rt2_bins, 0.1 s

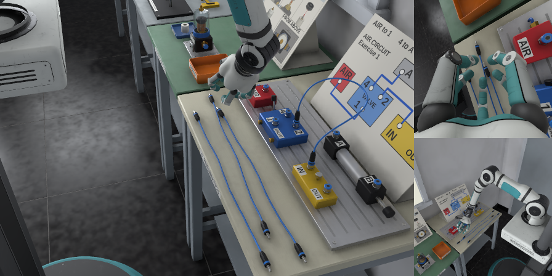R 562 212 90, -7 61 -79, 15 -78 -61, 40, tips 0 -27 146, 26 -9 146, 17 23 147, -17 23 147, -27 -8 146. Base. Camera 206 -770 771, 22 74 -64, 96 -29 0

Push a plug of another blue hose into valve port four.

0 128 127 121 133 132 118 191 128 128 128 128 128 128 128 128 128 128 128 128 128 128 128 128 128 128
